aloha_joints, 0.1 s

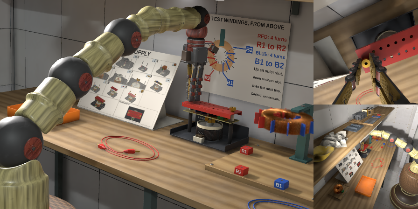R joints -4 53 2 35 0 90 -155, 835 54 148, 0 -1 -100, -36 -93 1, 19. Torso joints 31. Base. Camera -682 -997 585, 76 60 -25, 63 -77 6
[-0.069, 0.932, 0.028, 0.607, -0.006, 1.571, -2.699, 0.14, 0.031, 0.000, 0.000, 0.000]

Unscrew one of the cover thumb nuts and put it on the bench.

[-0.069, 0.924, 0.033, 0.616, -0.005, 1.564, -2.767, 0.22, 0.031, 0.000, 0.000, 0.000]
